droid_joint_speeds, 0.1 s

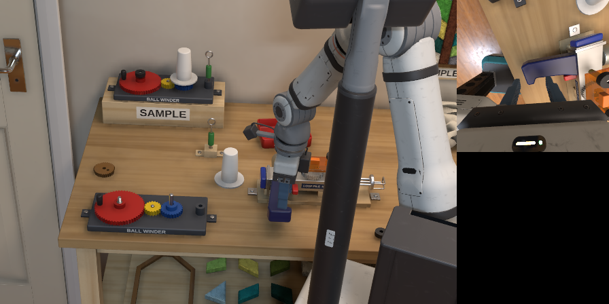R joints -56 20 127 0 34 -44, 284 338 93, -1 0 -100, 98 17 -1, 50. Torso joints 488. Camera -975 -23 1111, 76 30 -57, 39 -92 4

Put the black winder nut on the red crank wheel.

[0.56, -0.23, 0.39, 0.04, -0.17, -0.67, 0.54, 0.000]
